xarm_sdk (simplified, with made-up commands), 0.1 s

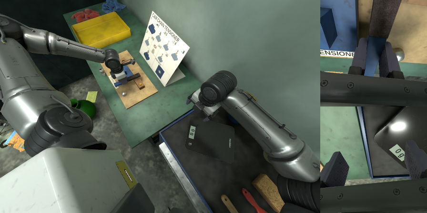R 441 79 200, 0 0 -100, 0 -100 0, 94. L 285 535 69, 2 0 -100, -18 -98 0, 23. Base. Camera 197 46 638, 25 31 -92, 78 -63 0
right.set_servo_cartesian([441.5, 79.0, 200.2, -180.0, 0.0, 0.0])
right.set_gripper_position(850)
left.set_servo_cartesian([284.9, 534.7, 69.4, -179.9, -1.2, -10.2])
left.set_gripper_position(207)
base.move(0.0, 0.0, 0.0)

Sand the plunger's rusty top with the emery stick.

right.set_servo_cartesian([441.8, 78.5, 200.5, -180.0, 0.0, 0.0])
left.set_servo_cartesian([296.8, 531.7, 67.4, -180.0, -0.1, -10.1])
left.set_gripper_position(124)
base.move(0.0, 0.3, 0.0)
